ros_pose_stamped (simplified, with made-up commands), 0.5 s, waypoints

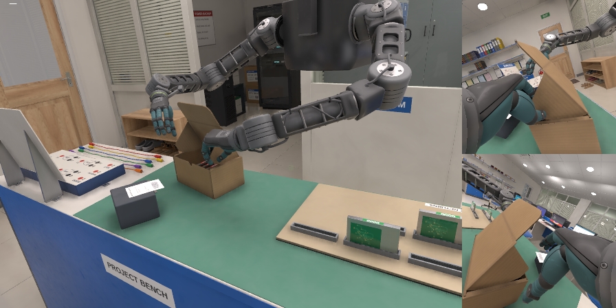R 640 -170 178, 8 41 -91, 58 72 38, 96, tips 15 -12 123, 21 106 124, 4 106 125, -12 106 122. L 614 42 129, -10 -53 -84, -35 81 -47, 4, tips 16 -37 124, 21 -57 126, 4 -54 126, -13 -48 122. Base. Camera 1102 745 465, -57 -74 -36, -76 64 -10
right_pose: {position: {x: 0.6405, y: -0.1698, z: 0.1781}, orientation: {x: -0.307, y: -0.927, z: -0.214, w: 0.028}}
right_gripper: {position: 0.0960}
right_thumb: {thumb_x: 0.0149, thumb_y: -0.0116, thumb_z: 0.1229}
right_index: {index_x: 0.0208, index_y: 0.1061, index_z: 0.1240}
right_middle: {middle_x: 0.0042, middle_y: 0.1061, middle_z: 0.1251}
right_ring: {ring_x: -0.0124, ring_y: 0.1060, ring_z: 0.1220}
left_pose: {position: {x: 0.6136, y: 0.0423, z: 0.1289}, orientation: {x: 0.159, y: -0.946, z: 0.266, w: 0.098}}
left_gripper: {position: 0.0038}
left_thumb: {thumb_x: 0.0162, thumb_y: -0.0367, thumb_z: 0.1241}
left_index: {index_x: 0.0208, index_y: -0.0569, index_z: 0.1258}
left_middle: {middle_x: 0.0041, middle_y: -0.0541, middle_z: 0.1264}
left_ring: {ring_x: -0.0128, ring_y: -0.0477, ring_z: 0.1217}
base: {forward: 0.0000, left: 0.0000, turn_left: 0.000}

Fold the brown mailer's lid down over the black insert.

right_pose: {position: {x: 0.5796, y: -0.1950, z: 0.2538}, orientation: {x: -0.526, y: -0.834, z: -0.163, w: -0.023}}
right_thumb: {thumb_x: 0.0150, thumb_y: -0.0119, thumb_z: 0.1227}
right_index: {index_x: 0.0208, index_y: 0.1065, index_z: 0.1239}
right_middle: {middle_x: 0.0043, middle_y: 0.1057, middle_z: 0.1256}
right_ring: {ring_x: -0.0123, ring_y: 0.1065, ring_z: 0.1219}
left_pose: {position: {x: 0.6109, y: 0.0428, z: 0.1256}, orientation: {x: 0.159, y: -0.945, z: 0.268, w: 0.099}}
left_gripper: {position: 0.0001}
left_thumb: {thumb_x: 0.0152, thumb_y: -0.0417, thumb_z: 0.1231}
left_index: {index_x: 0.0202, index_y: -0.0515, index_z: 0.1247}
left_middle: {middle_x: 0.0044, middle_y: -0.0482, middle_z: 0.1234}
left_ring: {ring_x: -0.0128, ring_y: -0.0476, ring_z: 0.1217}
base: {forward: 0.0001, left: -0.0001, turn_left: 0.000}
